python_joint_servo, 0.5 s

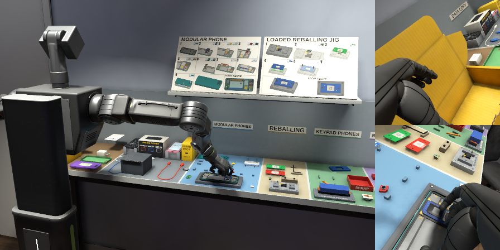R joints 55 93 -92 105 33 -53 141, 396 -562 38, 37 10 -92, 4 -99 -9, 39, tips 13 4 96, 13 74 97, 5 37 63, -8 33 56, -18 33 50. L joints 133 116 -131 108 115 -57 -44, 386 421 171, 15 -30 -94, -81 51 -29, 81, tips 13 10 103, 18 -89 104, 3 -89 105, -11 -90 102, -24 -88 86. Torso joints 769. Base. Camera -1030 -840 667, 92 29 -26, 30 -96 0
right.servo_j([0.963, 1.618, -1.607, 1.836, 0.583, -0.921, 2.460])
right.gripper.move(0.039)
right.move_thumb(0.013, 0.004, 0.096)
right.move_index(0.013, 0.074, 0.097)
right.move_middle(0.005, 0.037, 0.063)
right.move_ring(-0.008, 0.033, 0.056)
right.move_little(-0.018, 0.033, 0.050)
left.servo_j([2.314, 2.030, -2.288, 1.892, 2.014, -0.993, -0.761])
left.gripper.move(0.081)
left.move_thumb(0.013, 0.010, 0.103)
left.move_index(0.018, -0.089, 0.104)
left.move_middle(0.003, -0.089, 0.105)
left.move_ring(-0.011, -0.090, 0.102)
left.move_little(-0.024, -0.088, 0.086)
torso.move(0.769)
base.move(0.000, 0.000, 0.000)

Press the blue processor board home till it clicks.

right.servo_j([0.955, 1.618, -1.613, 1.839, 0.586, -0.900, 2.465])
right.move_thumb(0.012, 0.004, 0.096)
right.move_middle(0.005, 0.037, 0.062)
right.move_little(-0.018, 0.033, 0.051)
